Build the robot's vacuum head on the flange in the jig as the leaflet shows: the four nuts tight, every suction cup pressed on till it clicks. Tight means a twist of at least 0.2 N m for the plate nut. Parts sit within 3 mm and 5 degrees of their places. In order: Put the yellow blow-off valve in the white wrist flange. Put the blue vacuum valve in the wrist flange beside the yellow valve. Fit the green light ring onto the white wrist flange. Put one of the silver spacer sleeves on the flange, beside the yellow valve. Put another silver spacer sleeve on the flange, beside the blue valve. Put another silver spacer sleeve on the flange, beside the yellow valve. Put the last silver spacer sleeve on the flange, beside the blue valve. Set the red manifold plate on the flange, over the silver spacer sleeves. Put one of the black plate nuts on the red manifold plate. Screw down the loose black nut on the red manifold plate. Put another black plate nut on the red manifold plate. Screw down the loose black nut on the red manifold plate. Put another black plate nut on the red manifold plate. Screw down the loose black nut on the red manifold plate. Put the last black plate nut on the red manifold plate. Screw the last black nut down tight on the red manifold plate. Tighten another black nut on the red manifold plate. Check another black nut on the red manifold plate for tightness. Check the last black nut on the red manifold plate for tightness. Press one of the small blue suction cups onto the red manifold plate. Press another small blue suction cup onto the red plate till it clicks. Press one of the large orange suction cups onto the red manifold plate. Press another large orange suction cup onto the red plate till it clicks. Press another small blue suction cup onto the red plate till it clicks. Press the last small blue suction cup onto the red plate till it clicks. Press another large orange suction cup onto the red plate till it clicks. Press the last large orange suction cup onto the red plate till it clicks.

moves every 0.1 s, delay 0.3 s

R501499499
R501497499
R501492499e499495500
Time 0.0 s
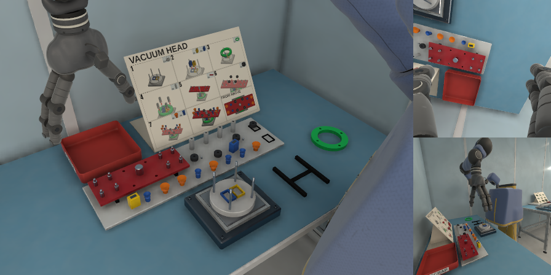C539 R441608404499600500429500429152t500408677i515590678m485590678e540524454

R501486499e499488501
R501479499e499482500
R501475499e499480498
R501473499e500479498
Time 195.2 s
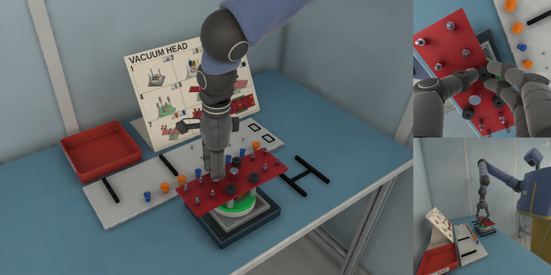C539 R504655410500600505498495600010t500483675i515517677m485514677e591502415

R499499499500507500500
hold
hold
R500499500500497500500t500510496i500492497m500493497
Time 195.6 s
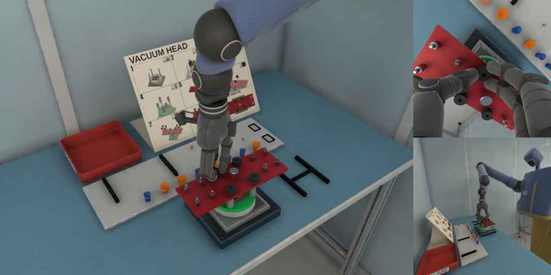C539 R504655410502600504534495594010t500483675i515516677m485514677e593509420

R502498500500493500500t500499500i500499500m500499500
R502498500500483500500t500499500i500501500m500502500
R501498500500472500500t500498500i500503500m500503500
R500498500500463500500i500503500m500504500
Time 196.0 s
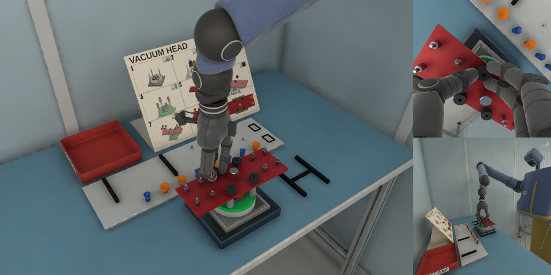C539 R504655411502600504531495595011t500482675i515517677m485514677e593509420

R500499499500460500500
R500499498500467500500
R500500497500477500500t500501499e495487491
R500499497500488500500i500501500m500503500e493486490
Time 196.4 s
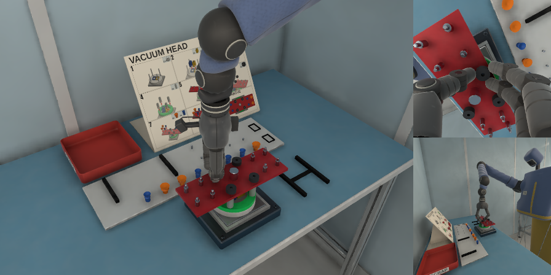C539 R504654411500600505487495599018t500478676i515520677m485517677e594507419

Rt500499501
Rt500498501i500502500m500503501
Ri500501500
hold
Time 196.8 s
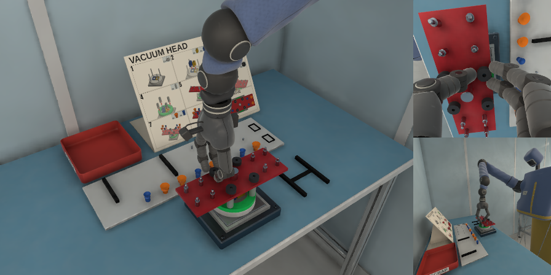C539 R504654410498600505459495591018t500479675i515521678m485520677e592502416

Rt500499500i500501500m500501500
R499499498t500499501
Rt500503501i500496500m500495500
Rm500496500
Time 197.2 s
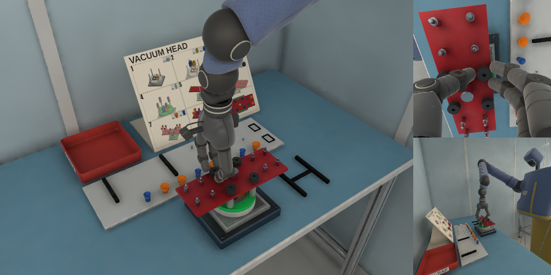C539 R504655410498600504460495591022t500478676i515522678m485522678e593502416

Rt500505500m500495500
Rt500505500i500496500m500501500
Rt500505500i500501500m500501500
Rt500504498i500497499m500496498
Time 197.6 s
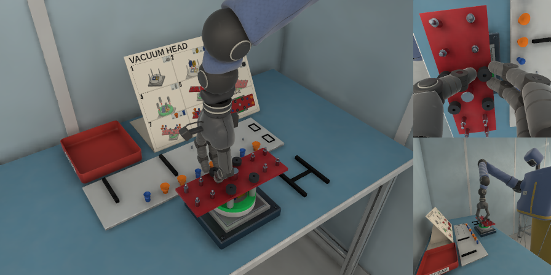C539 R504654410498600504460495591017t500480677i515519678m485519678e593502416

Rt500512494i500490496m500487496
Rt500520490i500483493m500481493
Rt500521490i500482493m500482493
Rt500521490
Ri500484494
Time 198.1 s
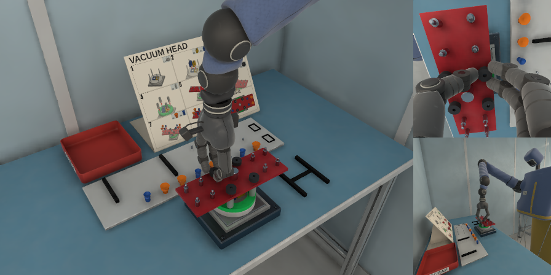C539 R504655410498600504460495591012t500483676i515518677m485518677e593502416

hold
R499499499500507500500
R499499499501521500500
R498499499501531500500e499507505
R498499499501534500500
R498499499500534500500
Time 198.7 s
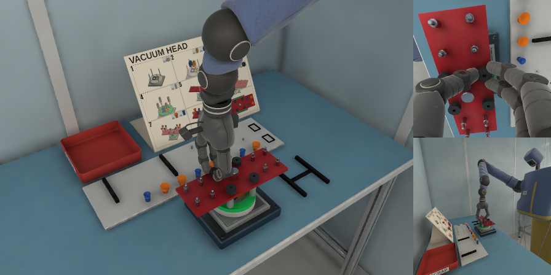C539 R504655410499600504463495593010t500484676i515516677m485516677e592503416

R498499499500534500500
R499499499501526500500e499506504
R499498499501513500500
hold
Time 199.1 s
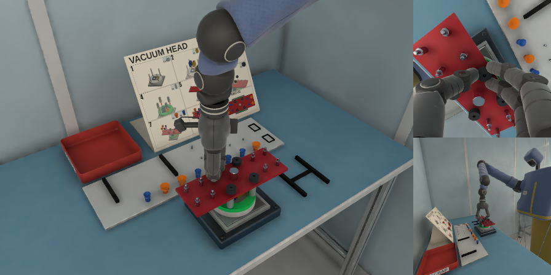C539 R504655410501600505511495599010t500484676i515516677m485516677e592506418

R500499499
hold
R500498500500498500500t500511495i500492497m500491497
R500498501500496500500t500501500i500499500m500500501
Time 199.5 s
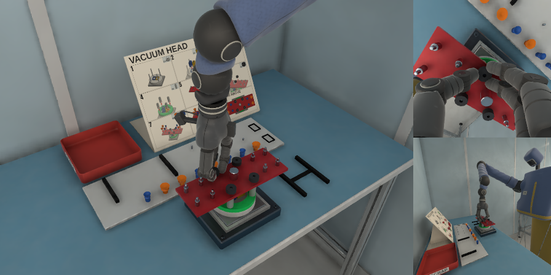C539 R503655410502600505535495594010t500484676i515516677m485516677e592507419

R501498501500488500500t500499500i500502500m500502500
R501498500500476500500t500498500i500503500m500503500
R501499499500467500500t500498499i500504500m500504500
R500499499500461500500e499491494
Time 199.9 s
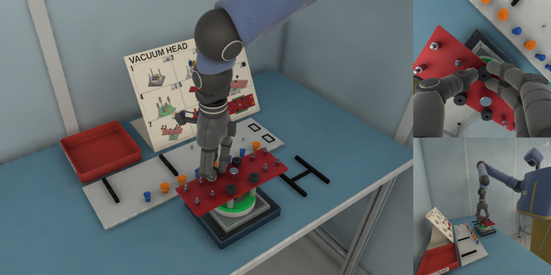C539 R503655411501600504532496595012t500482676i515516677m485516678e592507419

R501499498500463500500m500502500
R501499497500471500500
R501499497500482500500
R500499498t500499500i500501500m500501500
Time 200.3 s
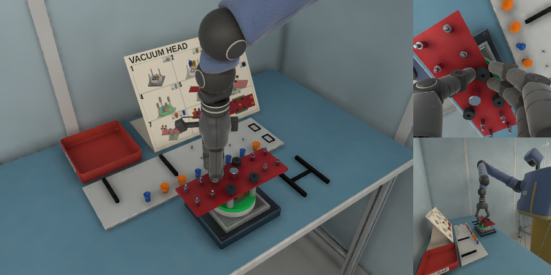C539 R504654411499600505488495599020t500478676i515520677m485520678e593504417

hold
Rt500498500i500502500m500501500
Rt500498500m500501500
Rt500503501i500496501m500496501
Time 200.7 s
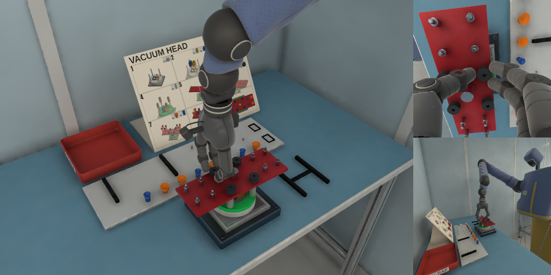C539 R504655410498600504460495591020t500478676i515521678m485521678e593502416

R500499498t500503501i500496501
Rt500504500i500496500m500495500
Rt500505500i500494499m500493499
Rt500505500i500499499m500499499
Rt500504500
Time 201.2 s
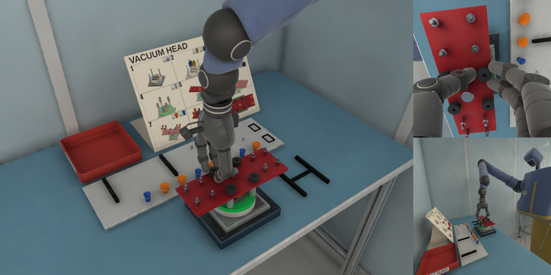C539 R504654410498600504460495592018t500479677i515520679m485519679e593502416

Rt500507497i500493498m500492497
Rt500515493i500485495m500483494
Rt500521489i500479492m500478491
Rm500480492
Rt500521490
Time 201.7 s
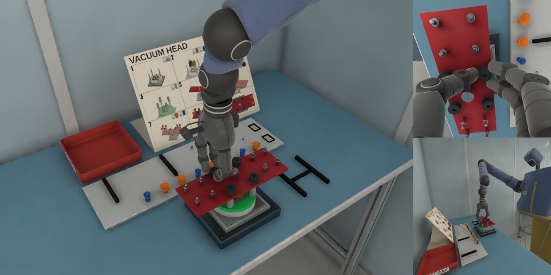C539 R504655410498600504460495592012t500483676i515518678m485518678e593502416

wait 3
R499499499501507500500
R499499498501521500500
R498499498500531500500
R498499499500534500500e498509505
R498499499500527500500
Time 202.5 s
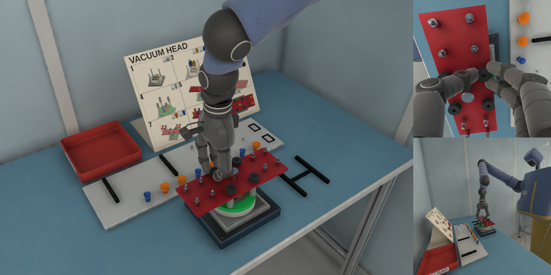C539 R504655410498600505463495593010t500484676i515516678m485516678e593502416

hold
R500499499501503500500
hold
hold
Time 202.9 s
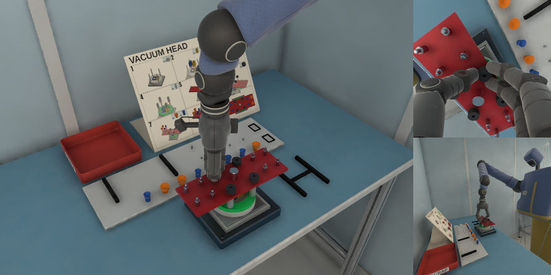C539 R504655410500600505507495600010t500484676i515516678m485516678e592505418

R499499499500515500500
R499499499500527500500
R499499499500520500500
hold
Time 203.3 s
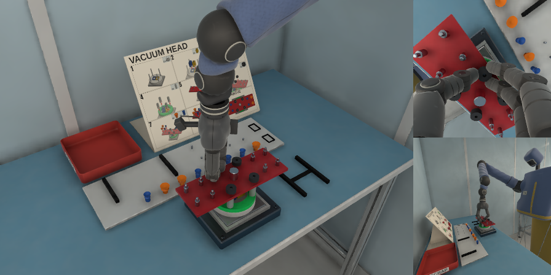C539 R504655410500600505509495599010t500484676i515516678m485516678e592505418

hold
hold
R500499500500498500500t500517492i500487495m500485494
R501498501500493500500t500506498i500496499m500495499
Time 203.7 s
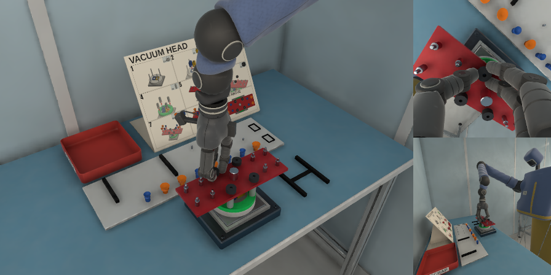C539 R504655410501600505534495594010t500483676i515516678m485516678e592507419

R501498501500483500500t500499500i500501500m500501500e499495497
R501498500501472500500t500499500i500502500m500503500
R500498499501464500500t500498499i500503500m500505500
R500499499500461500500t500498499i500504500m500505500
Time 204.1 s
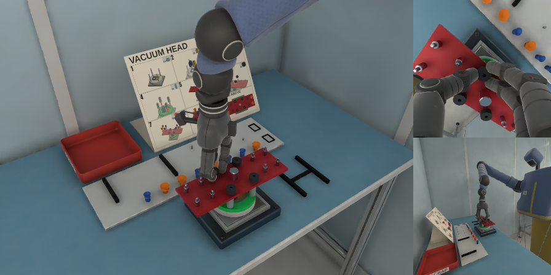C539 R504655411501600504529496596011t500482676i515516678m485516678e593507419

R501499498500467500500t500497500i500505500m500505500
R501499497500477500500t500497500m500503500e500496497
R500499497500488500500i500502500
hold
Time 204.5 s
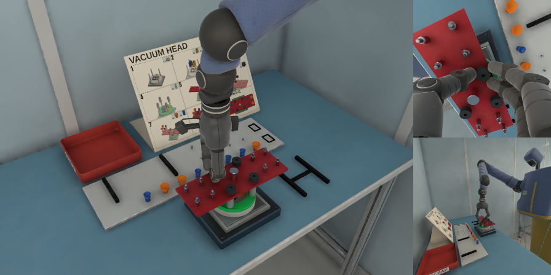C539 R504654411499600505480495598019t500478676i515519678m485520678e593503417

Rt500499501
R500499499500500500500
hold
hold
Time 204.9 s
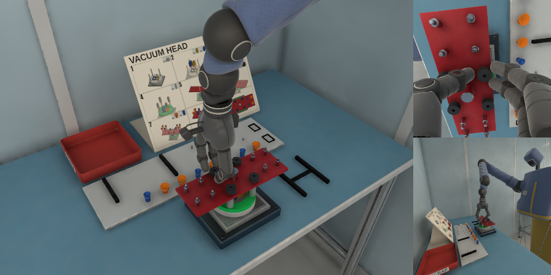C539 R504654410498600505460495591025t500476676i515523678m485523678e593502416

Rt500504500i500496500m500496500
Rt500505500i500495500m500495500
Rt500505500i500495500m500495500
Rt500505500i500495500m500495500
Rt500505500i500501500m500499500
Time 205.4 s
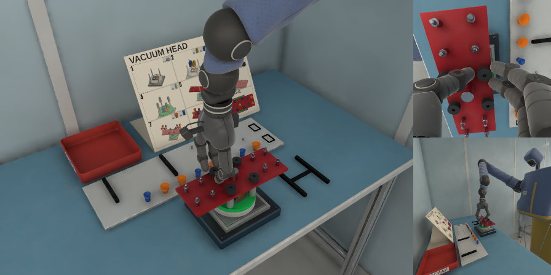C539 R504654410498600504459495591023t500476677i515522678m485522678e593502416

Rt500504499i500497499m500496499
Rt500512495i500489496m500489496
Rt500520490i500482493m500482492
Rt500522489i500481492m500480492
Rt500522489m500480492
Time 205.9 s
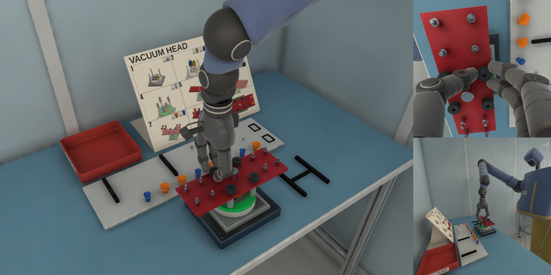C539 R504654410498600505459495591014t500482677i515519678m485519679e593502416

Ri500482493
hold
R499499499500503500500
R499499499500515500500
R498499499500525500500
R498499499500519500500
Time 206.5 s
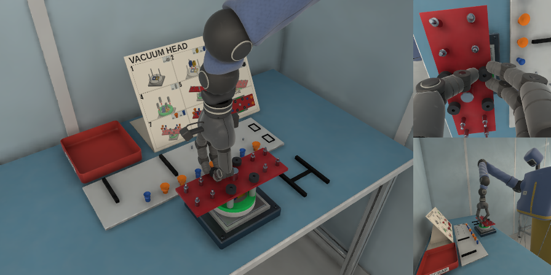C539 R504655410498600505459495591010t500484676i515516678m485517678e593502416

R499499499
hold
hold
R499499499501515499500
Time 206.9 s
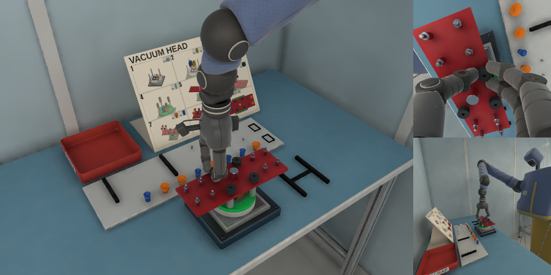C539 R504655410499600505482495598011t500483676i515515677m485517678e593504417

R499499499501528499500e496506503
R499499499501521500500
R500499499500508500500t500523489i500486494m500479491
R501499499500502500500
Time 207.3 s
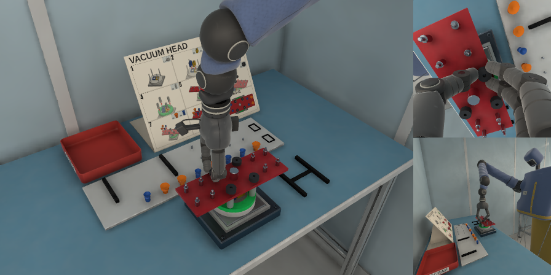C539 R504655410500600505491495599011t500483676i515515677m485518678e592504417

hold
Rt500517492i500491496m500483493
R500499500500495500500t500506498i500497499m500494498
R500499501500491500500t500499500i500501500m500501500
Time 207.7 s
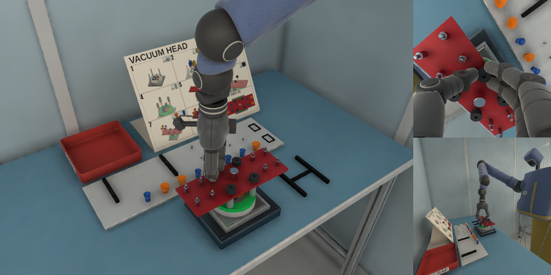C539 R503655410500600505509495599010t500483676i515512677m485519679e592505418

R500498500t500498500i500502500m500502500
Rt500498500i500504500m500503500
R500499499500499500500t500498499i500505500m500504500
Rt500495500i500510501m500504500
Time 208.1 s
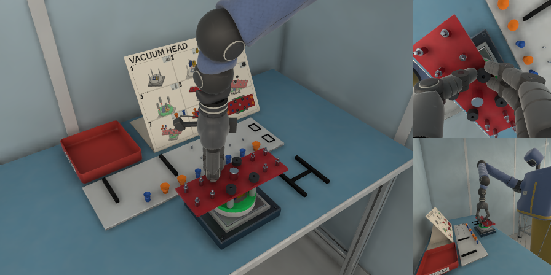C539 R503654411500600505502495600014t500480677i515513677m485520679e592505417

R500498499t500495500i500508501
hold
Rt500499500
R499499498t500501500m500500499
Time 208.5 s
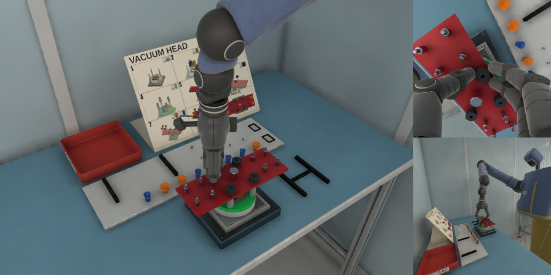C539 R503654411500600505501495600024t500476676i515521678m485524679e592505417

hold
R499499498
R499499498
hold
hold
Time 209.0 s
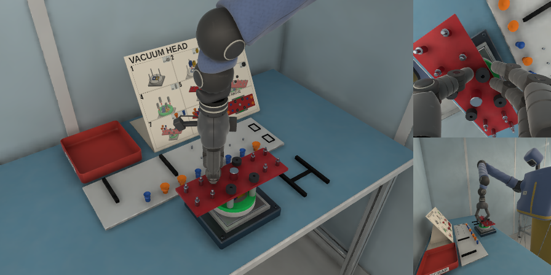C539 R503654411500600505501495600027t500475676i515524678m485524678e592505417

R500491498501501500500
R501483497501504500500t500503499i500497499m500498499
R502479494500515500500t500501500i500499500m500499500
R504481491500527500500t500503499i500497499m500498500e507495498
R507486488500537499500t500506498i500495499m500496499e505498500
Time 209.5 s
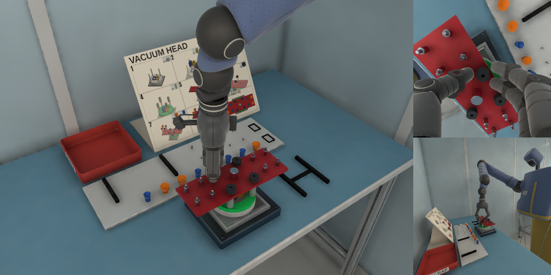C539 R503652411500600505502495600027t500475676i515524678m485524678e592504417

R508490486500542499500t500499501i500500501m500500501e506503503
R508494486500545500500t500497501i500502501m500501501e506508505
R508497486501546500500
R509499486501545499500
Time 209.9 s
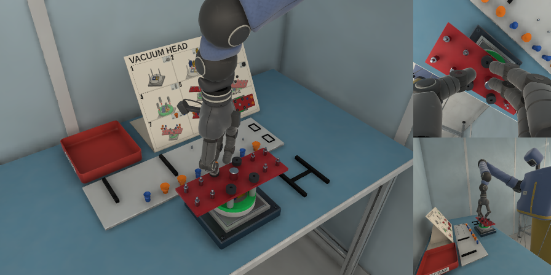C539 R506645407502600505545495589019t500480675i515520677m485521677e595501416

R508502485500544499500e506512509
R508505486500541500500e506513508
R506507489500535500500e505514509
R504510492500523500500
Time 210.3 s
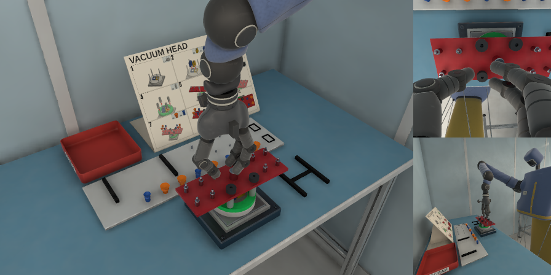C539 R510645401505600503591495541025t500476676i515523678m485523678e598504418

R502511495500512499500
R501507497
R500502498500501500500
hold
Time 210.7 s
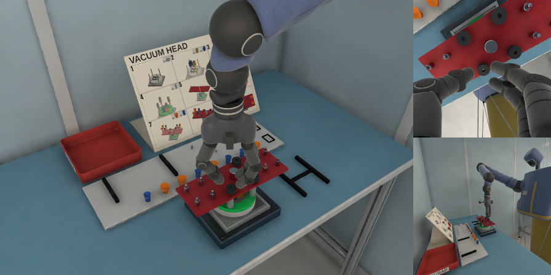C539 R512649398505600500600495499025t500476676i515523678m485523678e600509421

hold
hold
hold
R499499499
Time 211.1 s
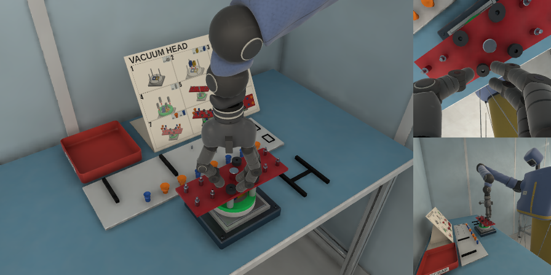C539 R512650397505600500600495496025t500476676i515523678m485523678e600511422

R500499500
hold
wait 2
R498502498
R498506498
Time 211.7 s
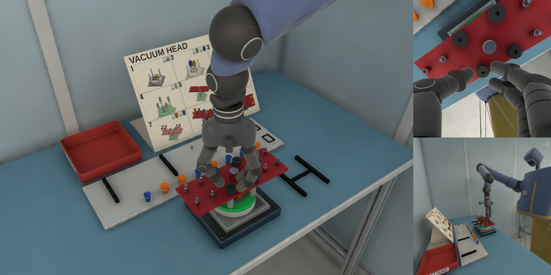C539 R513650398505600500600495496025t500476676i515523678m485523678e600511422

R499508499
R499508499t500504500i500495500m500496500
R499505499m500495500
R500503498t500504500i500495500m500495500
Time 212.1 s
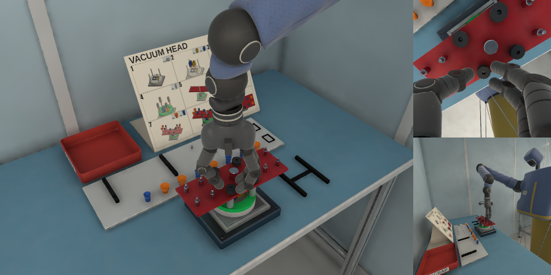C539 R512652397505600500600495496025t500476676i515523678m485523678e599512423

Rt500504501i500495500m500500499
R499500499t500504500i500498500m500501499
R499500499t500503499i500497499m500495499
R500500499500503500500t500511495i500489495m500487496
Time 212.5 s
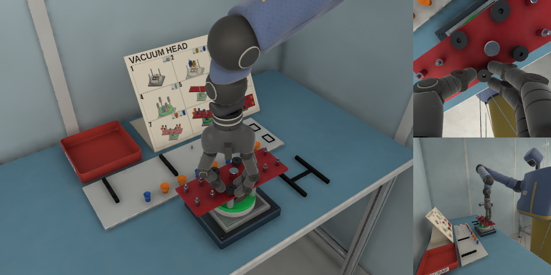C539 R512654398505600500600495496017t500480676i515518678m485520679e598514424

R500500499500516500500t500519491i500483492m500480493e502503501
R500500499500527500500t500521489i500482492m500480492
R499499499501521499500t500520490
Ri500484494m500482493
R499498498500502500500
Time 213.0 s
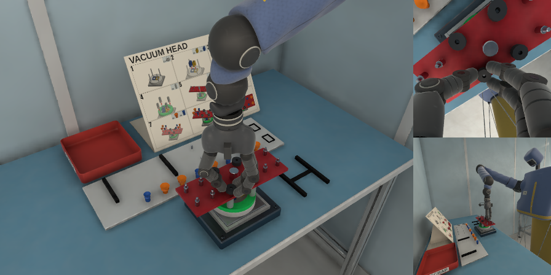C539 R512655398505600499599495486011t500483676i515515677m485518678e599514424

hold
hold
R500499499501515500500
R500499499501529500500
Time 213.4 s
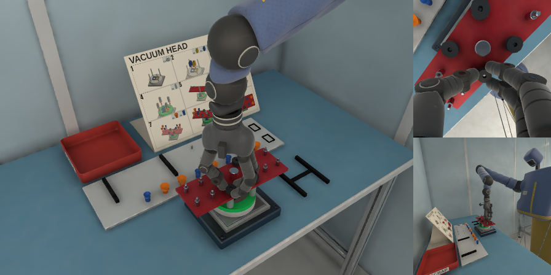C539 R512655398505600499595495468010t500484675i515514677m485518678e599515424

R500498499500522500500
R500499498500509500500
R499499498i500487494m500480492
hold
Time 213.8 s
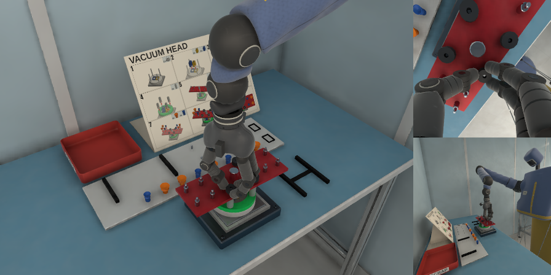C539 R512655398504600498586495449009t500484675i515513677m485518678e601517426

R499499498500503500500
R500499498500516500500
R500499499500528500500e508507504
R500498499500522500500
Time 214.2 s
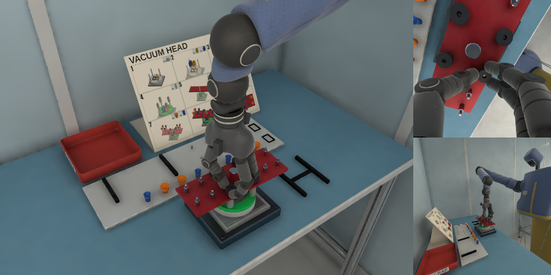C539 R513655398504600498582495443009t500483675i515513677m485518678e601518426

hold
R499499498
hold
R499498498501500500500t500515493i500490496m500485494
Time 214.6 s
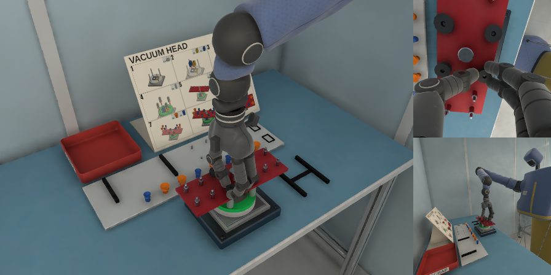C539 R513655398503600496563495423010t500483675i515513677m485518678e603520427

R500498498501496500500t500505498i500497499m500495498
R502498498500492500500t500499500i500501500m500501500
R502498498500494500500t500498500i500502500m500502500
Rt500498500i500503500m500504500
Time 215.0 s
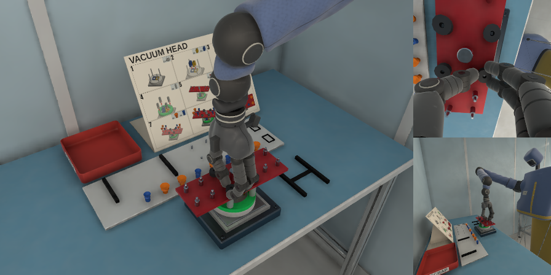C539 R513655398503600496563495422010t500483675i515513677m485518678e603520427

R501498499t500497500i500504500m500505500
Rt500495500i500508500
Rt500494500
Rt500498501i500505501
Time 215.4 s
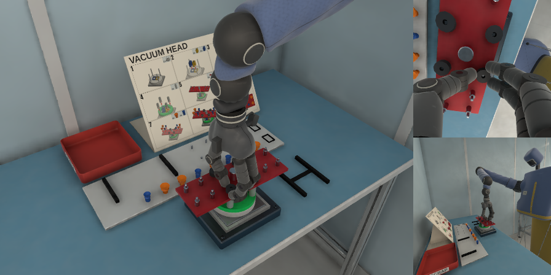C539 R513654398503600497569495427016t500479676i515515677m485520678e604519427

R499497498t500498501
R499490498t500503499i500498500m500497499
R500481500500502500500t500502500i500499500m500499500
R501477503500513500500t500504499i500497499m500497499
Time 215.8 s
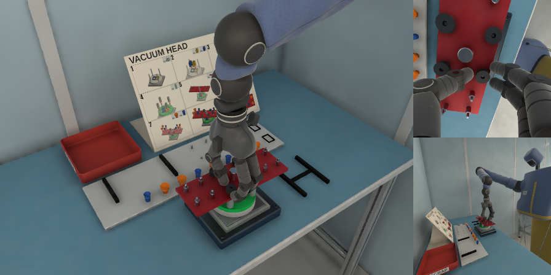C539 R514654398503600497568495427027t500474676i515522677m485524678e604519427

R502478506500524500500t500508498i500494498m500494498e515495498
R502483511500535500500t500499500i500501500m500500501e517500500
R502488513500543499500t500497501i500503501m500502501e518506503
R503492514500547499500e518511505
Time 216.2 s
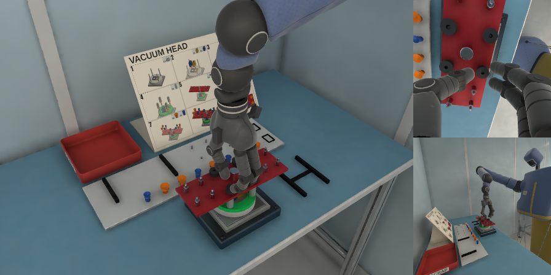C539 R514648399503600496562495422023t500476676i515522678m485522678e607516426

R503495514501548500500e518512506
R504498514501548500500e517513506
R504499514501547500500e515513505
R504500514501547500500e514514505
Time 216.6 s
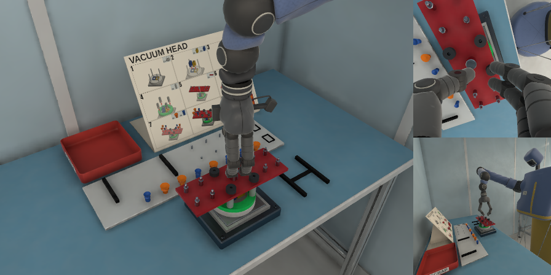C539 R515643405501600495507495400023t500476676i515522678m485522678e614517426

R503502514500548500500e513514505
R503504514500548500500
R503505513501547499500
R503507512501543499500e507514505
